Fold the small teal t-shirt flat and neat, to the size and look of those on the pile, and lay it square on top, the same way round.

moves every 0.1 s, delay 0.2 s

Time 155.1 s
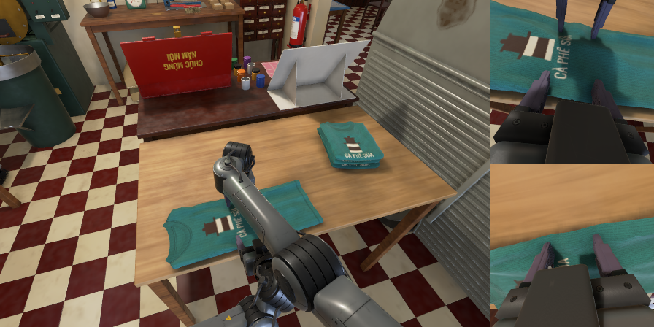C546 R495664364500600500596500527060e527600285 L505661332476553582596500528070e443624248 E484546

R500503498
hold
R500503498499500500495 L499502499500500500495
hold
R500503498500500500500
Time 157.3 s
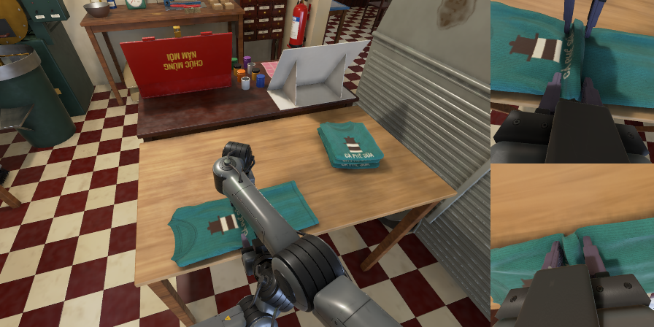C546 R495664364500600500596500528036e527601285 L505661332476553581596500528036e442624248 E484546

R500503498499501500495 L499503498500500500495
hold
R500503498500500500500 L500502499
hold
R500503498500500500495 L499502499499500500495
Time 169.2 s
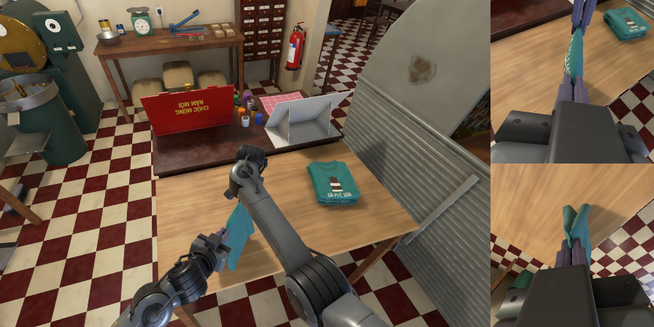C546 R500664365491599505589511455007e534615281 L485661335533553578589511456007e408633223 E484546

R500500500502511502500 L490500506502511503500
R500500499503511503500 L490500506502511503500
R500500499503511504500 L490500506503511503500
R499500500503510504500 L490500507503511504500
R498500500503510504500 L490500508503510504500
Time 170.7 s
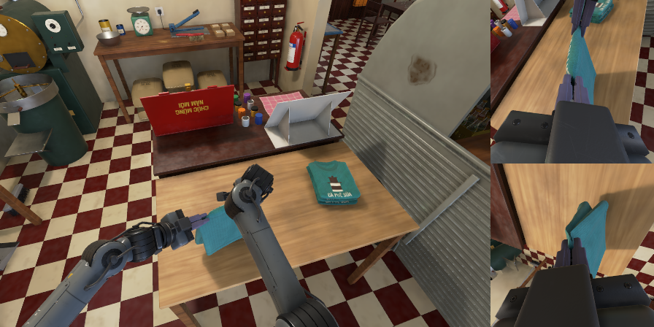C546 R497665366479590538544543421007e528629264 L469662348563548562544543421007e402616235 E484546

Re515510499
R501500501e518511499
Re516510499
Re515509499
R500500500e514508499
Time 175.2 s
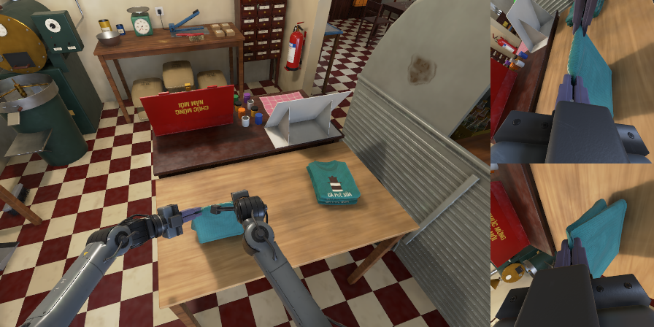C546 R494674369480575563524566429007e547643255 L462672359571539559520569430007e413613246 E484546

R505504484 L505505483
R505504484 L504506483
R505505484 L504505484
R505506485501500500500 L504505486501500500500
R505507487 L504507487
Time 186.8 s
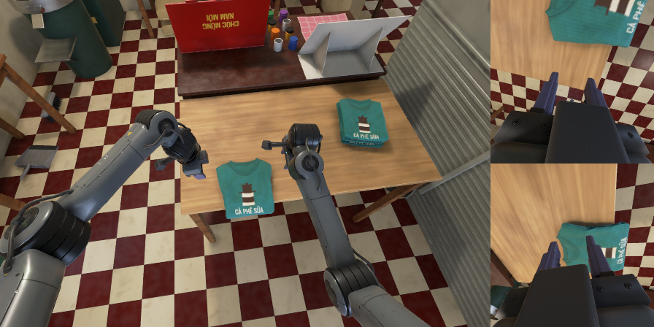C562 R538676350497598520514520403045e559639253 L463676340506599514514513402045e420597270 E492562

R502494509495500499500 L498493508498500504500
R501495507496500499500 L498495505
R501496505 L499497503500500502500
R500498502499500500500
hold
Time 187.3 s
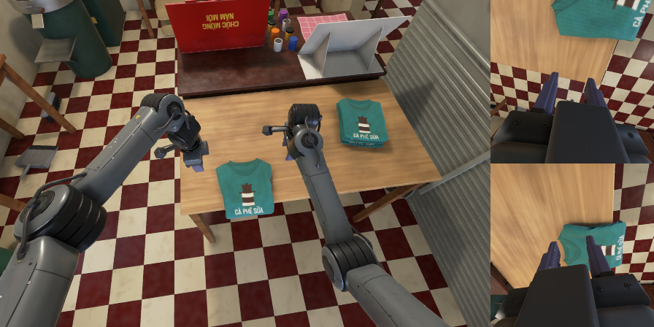C562 R539673355498599511514511402045e557634262 L462673344499599511514511402045e428592274 E492562

L500500500
hold
R500501500
R500504500e500504499 L500503500e502501501
R500509500e500510500 L500509500e502507501
R500515499e500517500 L500516500e501515501
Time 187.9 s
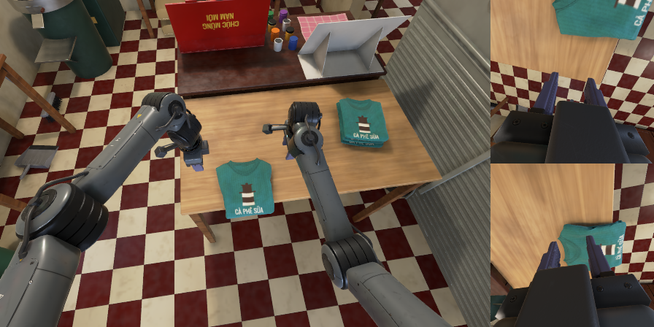C562 R539673355498599510514510402045e557633262 L462673344498599511514511402045e428592274 E492562

R500521499e500520500 L500521500e501520500
R500526500e500520499 L500525500e502522500
R500523500e500520500 L500523500e502521500
R500521500e500520500 L500521500e501521500
R500518501e500520500 L500519500500500500500e500519500
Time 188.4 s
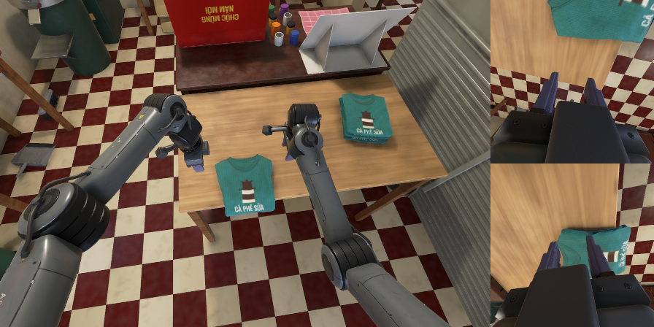C562 R539675355498599510514510402045e557634262 L462675344498599511514511402045e429592274 E492562

R500519500e500520500 L500519500e500519500
R500519500e500520500 L500519500e500519500
R500520500e500520500 L500520500e500520500
R500519500e500520500 L500519500e500520500
R500520500e500520500 L500519500e500520500
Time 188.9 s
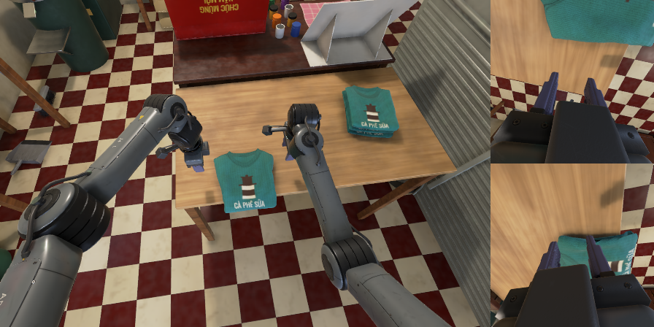C562 R539674355498599510514510402045e557634262 L462674344498599511514511402045e429592274 E492562

R500520500e500520500 L500519500e500520500
R500519500e500520500 L500520500e500520500
R500519500e500520500 L500520500e500519500
R500517500e501519501 L500517500e500518500
R500512500e501517501 L500511500e499515501
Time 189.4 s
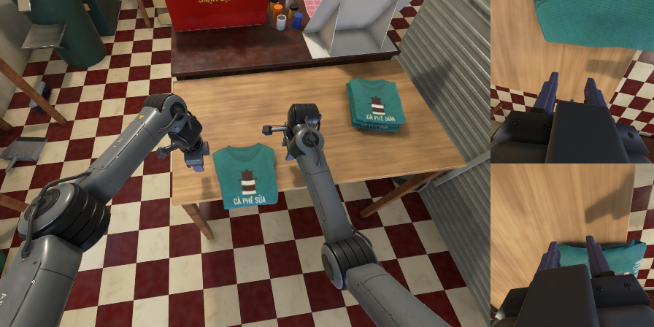C562 R539674355498599510514510402045e557634262 L462674344498599511514511402045e429592274 E492562

Re501509501 Le499508501
hold
hold
hold
R500501499
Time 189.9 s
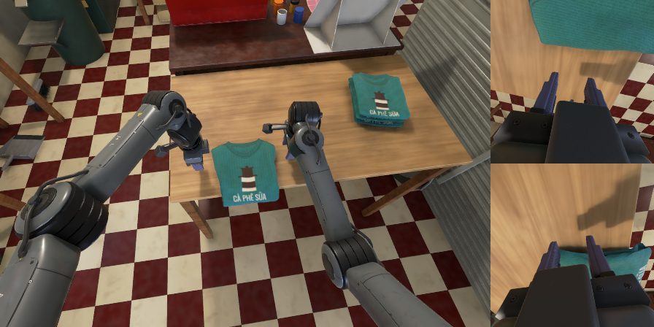C562 R539672355498599510514511402045e557633263 L462672344498599511514511402045e428592274 E492562

L500502500
R499504501499500500500 L501505503499500500500
R497508503498500500497 L503508505497500500503
R497510504497500499500 L504510507496500499500
R497511504496500499500 L505512507496500499500
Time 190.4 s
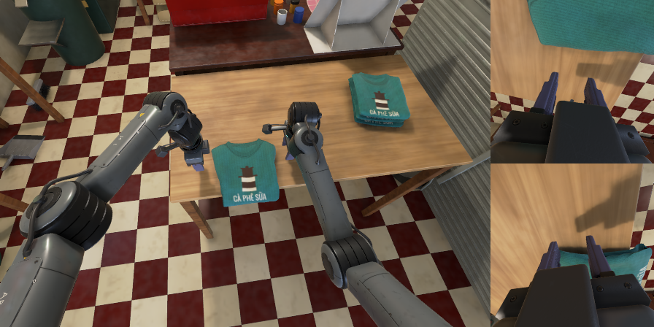C562 R538674356498600509514509401045e556632264 L462675345498600509514509401045e433591275 E492562

R496510502496500500500 L504509506497500500500
R498505501 L502504504
L500501501500499500500e503502499
Le491508498
hold
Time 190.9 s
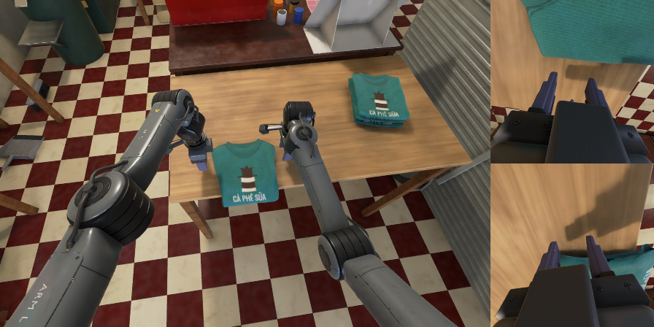C562 R537678357499600504514504401042e555630267 L464678348499600504514504401048e448588277 E492562

Le492507498
Le490510497
Le491512496
Le493512496
Le494511496
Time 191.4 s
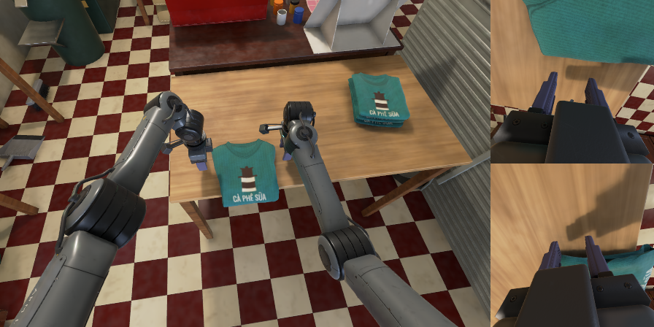C562 R537678357499600504514504401042e555630267 L464678348499600504514504401048e444593276 E492562

R500500500 Le495513495
Le496515494
R499502500499500499500 L500502501499500500500e500510496
R498506501497500499500 L503506503497500499500e509495502
R497508502497500500500 L505509503496500499500e514487505
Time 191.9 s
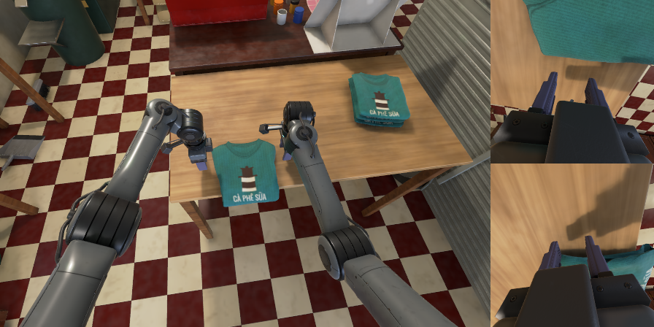C562 R537678357500600503514503401042e555629267 L464678348499600503514503401048e442599273 E492562

R496508501498500500500 L506508502e510494502
R497508499 L505508500e504503499
R497507498 L503507500e502506498
R497504499 L503505500e501505498
R498502500 L503502501e501506497
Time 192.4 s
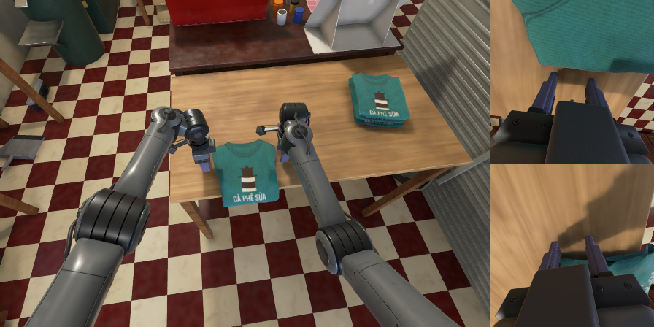C562 R535683357500600500514500401042e553628269 L466683348500600500515500401048e446597274 E492562

R499501500 L502501501e501505498
R499501499 L502501500e501503499
R498500500 L503500500500501500500e502501500
R498500500 L504500501
R498500500500499500500 L504500501500502500500
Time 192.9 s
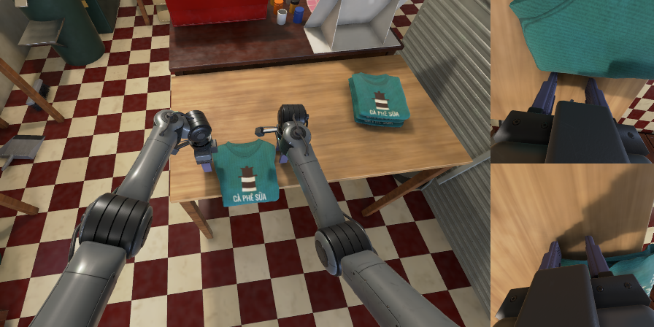C562 R534683357500600500514500401042e553628269 L468683349500600500514500401048e447599273 E492562

R498500499 L504500501
R497500500500499500500 L504500501500502500500
R497500500500498500500 L505500501
R497500500 L505500501500502500500e502504498
R497500499500499500500 L505500501e502506497
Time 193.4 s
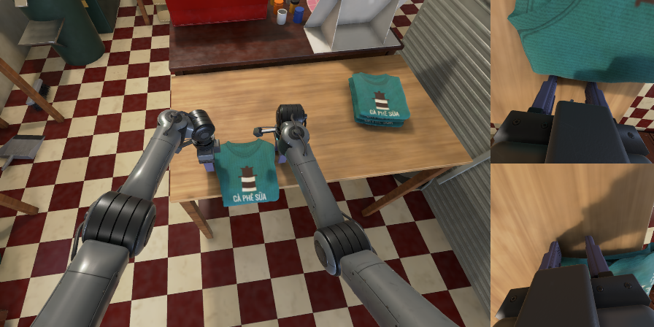C562 R533683357500600500516500401042e552627269 L470683349500600500511500401048e449597274 E492562

R497500499500499500500 L505500500500502500500e502504498
R497500500500499500500 L505500500
R497500500500499500500 L504500501500502500500
R497499500500498500500 L504499501
R498499499500498500500 L505499501500502500500
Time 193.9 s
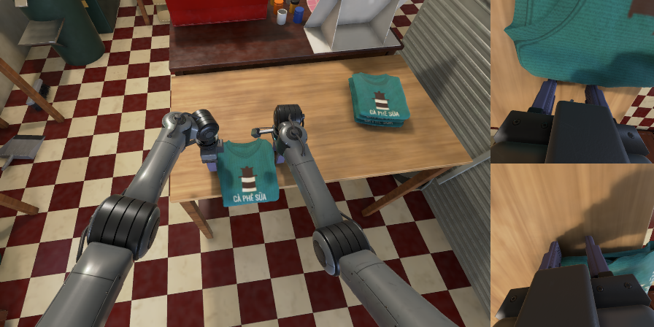C562 R531683357500600500518500402042e551627269 L473684349500600499507499400048e450599273 E492562

R498498499500498500500 L504499501
R497498499500497500500 L504498501500502500500
R496497500500497500500 L504497500
R497498500500497500500 L504497500500502500500
R497499500500497500500 L505498501500503500500
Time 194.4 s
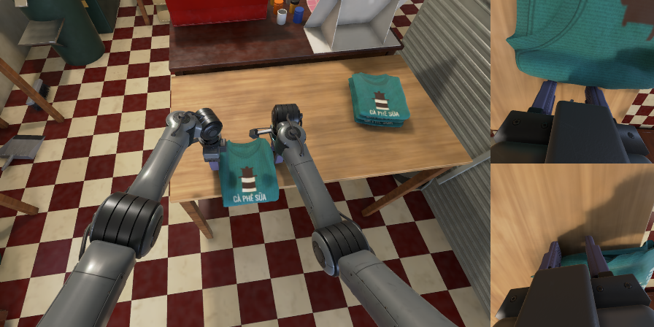C562 R529682356500600500523500403042e551627269 L475682350500600499504499400048e452598274 E492562

R497500499500496500500 L505499501e502504498
R497500500500496500500 L504500501500502500500e500508496
R497500499500496500497 L504501500500502500500e502504498
R497500499500496500500 L505500500501502500500
R497500500500496500500 L505499501501502500500
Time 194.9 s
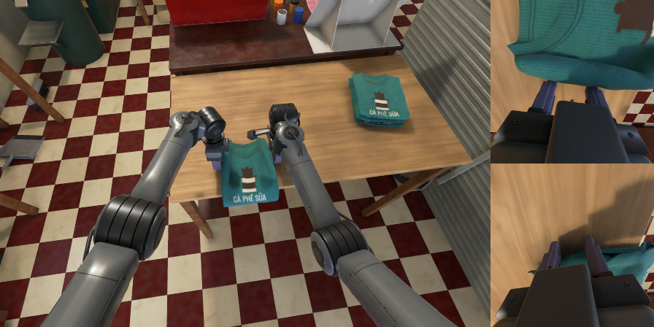C562 R528682356500600500530500405042e550627269 L477682350500600499499499400048e453599273 E492562

R497500500500496500500 L504500501500502500500
R497500500500496500500 L503500501500502500500
R498500500 L503500501500502500500
R499500499500499500500 L502500500e502503499
R500500499500499500500 Le500504498
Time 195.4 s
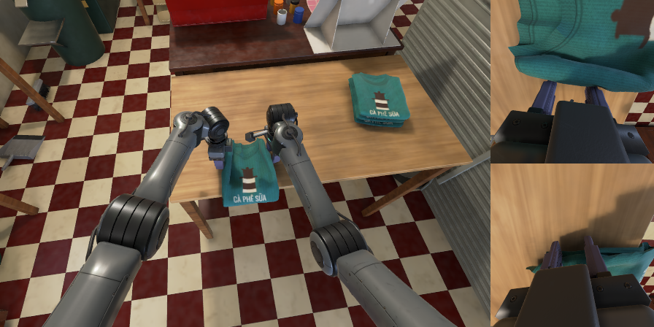C562 R526682356500600500536500407039e550627269 L479682351500600500495500400048e455598273 E492562

R500500500
hold
hold
hold
hold
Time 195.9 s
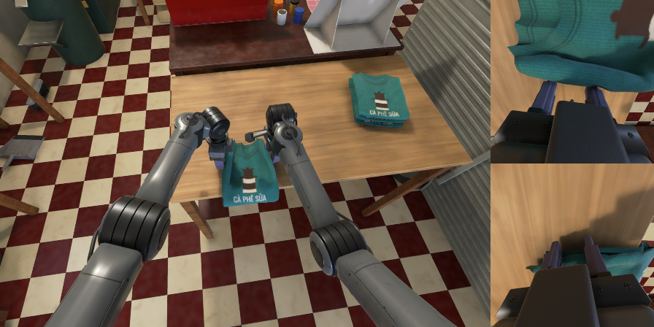C562 R526682356500600500537500407039e550627269 L480682351500600500495500400048e454599272 E492562

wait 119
L499500500
R501500500500501500500 L498500500500499500500
R503500500500502500500 L497500499500498500500
R504500500500503500500 L496500499500498500500
R505500500500503500500 L494500499500498500500
R505500501500503500500 L493500499500498500500
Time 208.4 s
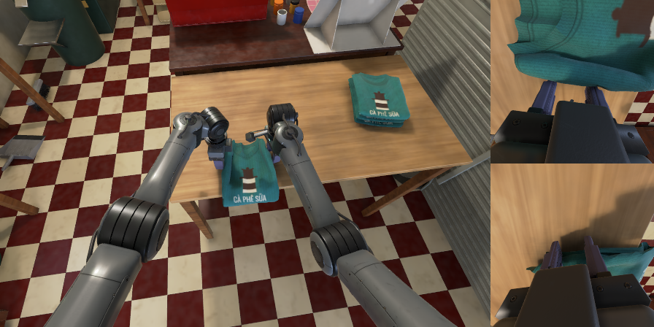C562 R527682356500600500535500406039e550627269 L478682350500600500497500400048e453600272 E492562

R505500501500504500500 L493500499500497500500
R505499501500504500500 L494500499500497500500
R505499501500503500500 L494499499500497500500
R505500501500503500500 L493500499
R505500501500504500500 L493500499500498500500
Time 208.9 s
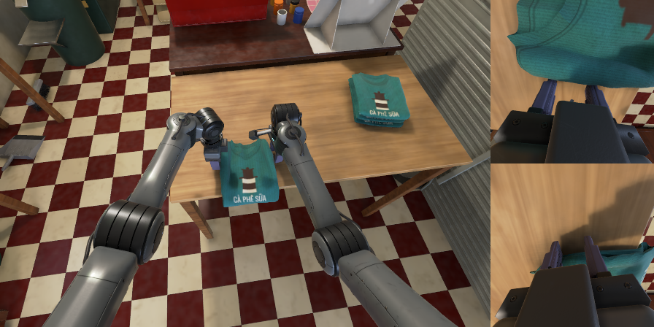C562 R530682356500600500528500404039e551627269 L475682350500600500503500400048e451603271 E492562

R505499501500504500500 L494500499500497500500
R506499501500503500500 L494499499499497500500
R506499501500503500500 L494499499
R505499501500503500500 L493498500500498500500
R505499500500502500500 L493499499500497500500
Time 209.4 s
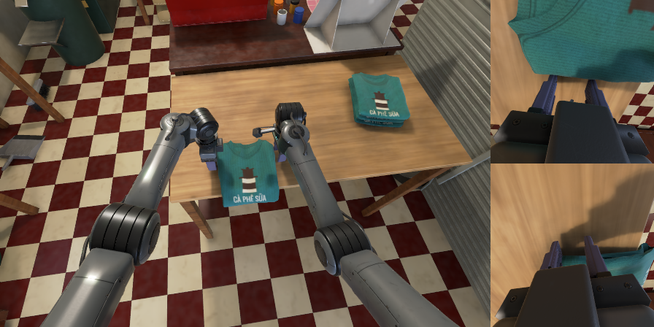C562 R533681357500600500522500402039e552627269 L471682349500600499507499400048e449604271 E492562

R505498500500502500500 L493498499
R505498501500503500500 L494498499500498500500
R506497501500503500500 L494498499
R506497501500502500500 L494498499500498500500
R505498500500502500500 L494498499500497500500
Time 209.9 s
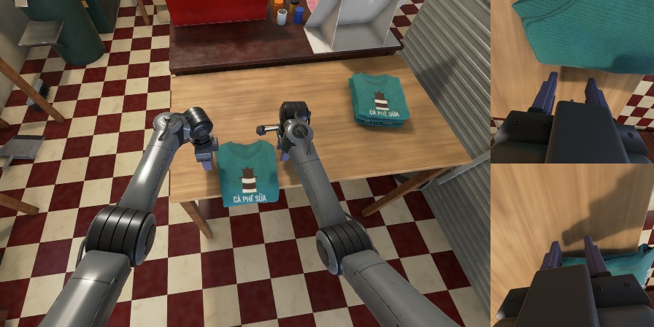C562 R536680357500600500517500401039e554628269 L468680349500600500511500401048e446605270 E492562

R504498500500502500500 L495498499
R503499501 L496498499500499500500
R502499501500501500500 L497499500
hold
hold
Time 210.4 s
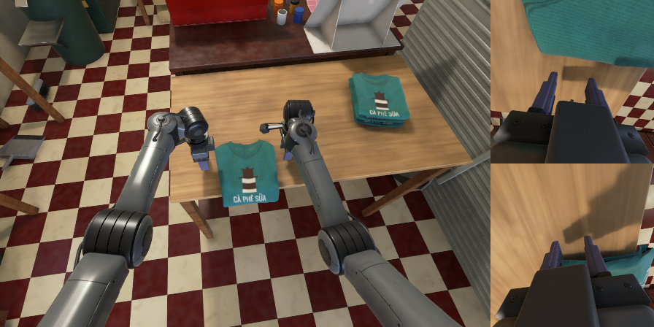C562 R538679357500600500514500401039e555628269 L465680348500600500514500401048e445607270 E492562

hold
R500498500500500500503 L499498499
R500495501500500500505 L499496498
R499491502 L498494498501500500500
R498489502500500500509 L496492498
R496486502 L494490496501500500500
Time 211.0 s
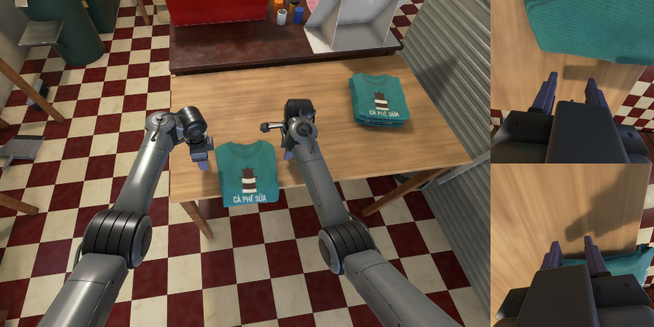C562 R538678358500600500514500401039e555627269 L465678348500600500514500401048e444608269 E492562

R494484502500500500504 L493488495502500501500
R492483503 L492487495
R491484504500500500504 L492486496501500500500e503509495
R490484504 L492486496502500500500e508513492
R491486503 L491488495e510513491
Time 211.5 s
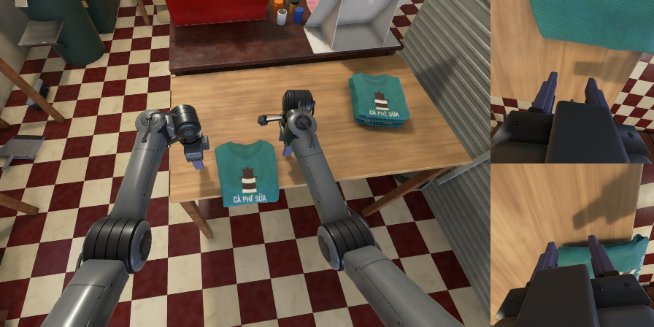C562 R535669359500600500514500401056e553625272 L461672346499600503514503401048e444612266 E492562

R494492502 L494493497e510513490
L498498499e508514489
Le506514489
Le505513490
Le503512490
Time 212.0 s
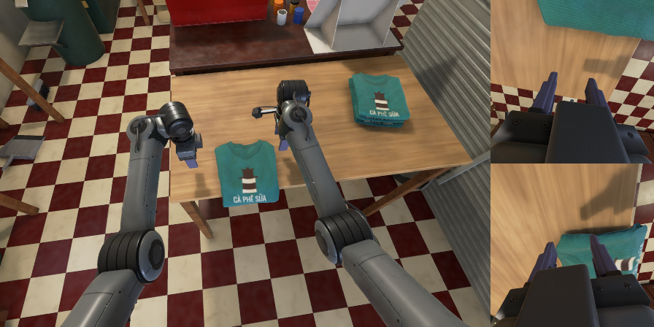C562 R531665360500600500514500401056e552623274 L458668344500600505514505401048e449619261 E492562

Le502511490
L500500500501500500500
Le500509492
Le500509491
hold
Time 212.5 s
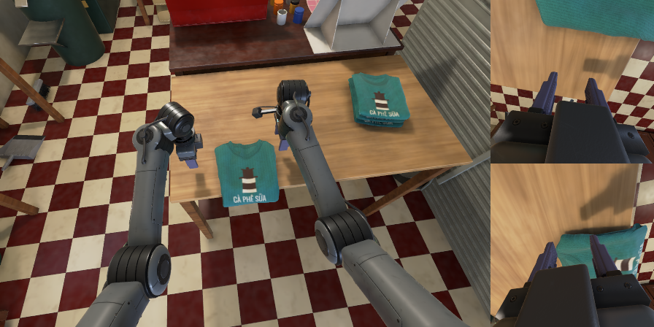C562 R532665360500600500514500401056e552623274 L458667344500600505514505401048e450625256 E492562

Le499506495
hold
R500499500500500500504 Le498504496
R496495501 L496495499
R491490503 L491490497502500501500
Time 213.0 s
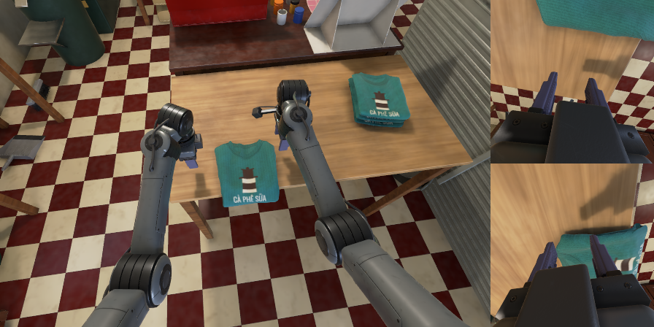C562 R532665360500600500514500401056e552623274 L458667344500600505514505401048e450627253 E492562

R486488505 L488486496503500501500
R483488504 L487486495502500500500
R482489504 L487486495502499500500
R480489505 L486487496503499501500
R477490505 L485487496503500501500
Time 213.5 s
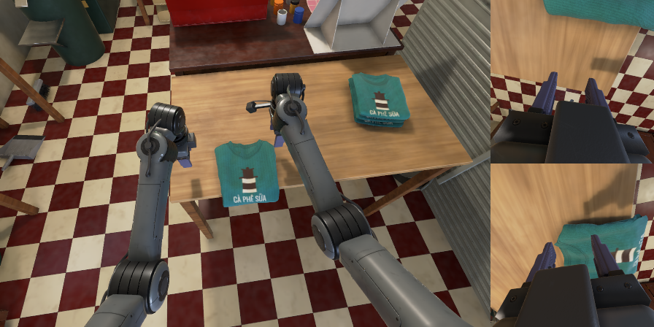C562 R525659362500600500514500401060e548618277 L453661342499600509514509401048e448630250 E492562

R474491505 L485486496502500500500
R472491505 L484486495502500500500
R472491505 L484487496503500501500
R475493504 L485489496
R478495503 L487491496501500500500
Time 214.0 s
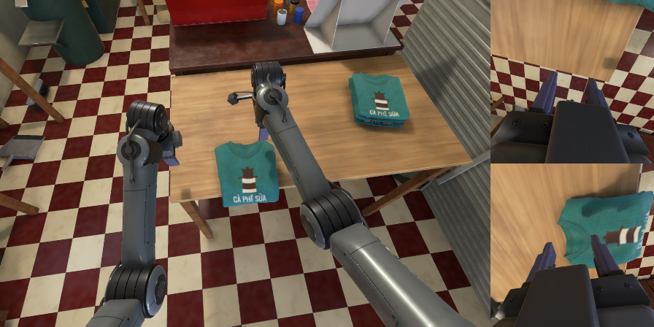C562 R511654365500600500514500401060e540608281 L444653340498599514514514402048e446632248 E492562

R483497503 L491493498502500500500
R489498502 L494495499
R494499501 L497498499
L499499500
hold
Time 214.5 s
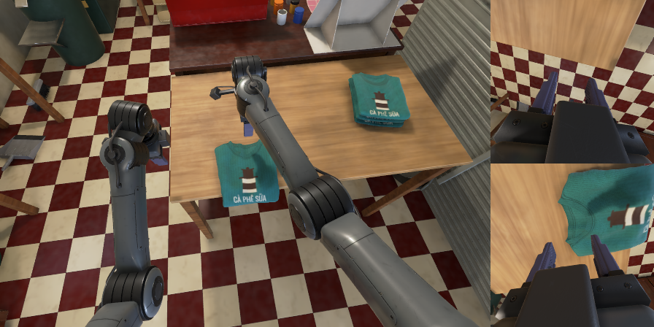C562 R502652366500600500514500401060e535601283 L439650338498599517514517403048e445633247 E492562

R500500500
hold
R500503500e501504500 L500503500e498504500
R500510500e501511500 L500510500e498511500
R501518500e501518500 L500518500e499518500
R500524500e500521500 L500524499e500521499
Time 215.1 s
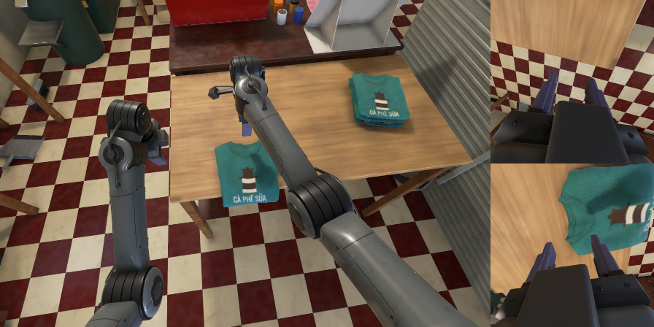C562 R501652366500600500514500401060e535602283 L438649338497599517514517403048e445634247 E492562

R500526500e500521500 L500526500e500522498
R500523500e500520500 L500523500e500521499
R500520500e500520500 L500520500e500520500
R500518500e500519500 L500519500e500520500
R500518500e500519500 L500519500e500520500
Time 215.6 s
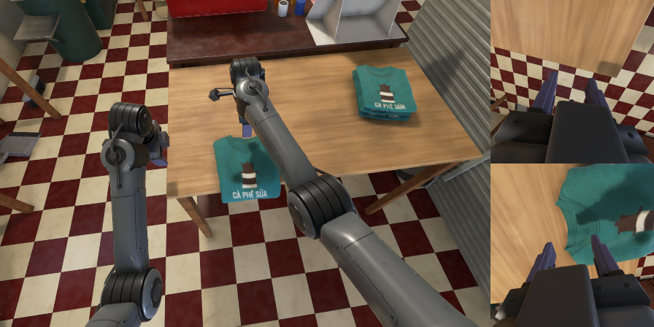C562 R501654366500600500514500401060e535602283 L438651338497599517514517403048e445634247 E492562

R500517500e500520500 L500517500e500519501
R500512500e501518501 L500511500e500517502
L500504500
hold
hold
